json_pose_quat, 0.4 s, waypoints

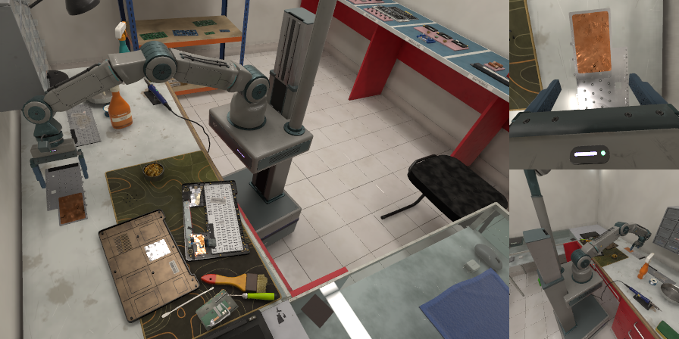R 757 7 819, 5 34 -94, 99 -17 0, 108. Base. Camera 737 855 1615, -47 -53 -71, -81 57 12
{"arm": {"position": [0.757, 0.007, 0.819], "rotation": [0.114, -0.752, -0.636, -0.132], "gripper": 0.108}, "base": [0.000, 0.000, 0.000]}

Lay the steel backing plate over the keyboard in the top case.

{"arm": {"position": [0.768, -0.010, 0.770], "rotation": [0.111, -0.751, -0.636, -0.135]}}
